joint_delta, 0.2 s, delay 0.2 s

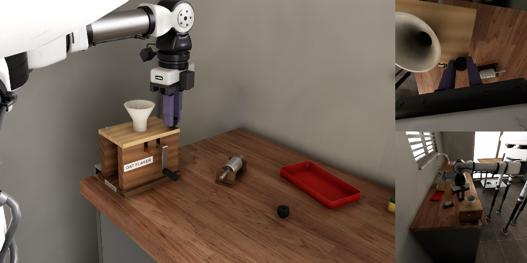R joints -39 109 92 69 72 94 -110, 856 33 960, 1 0 -100, 98 -18 1, 22. Torso joints 549. Base. Camera 102 -248 1261, 89 26 -38, 30 -95 5

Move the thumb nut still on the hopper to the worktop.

R508523535486461488101478 B500500500
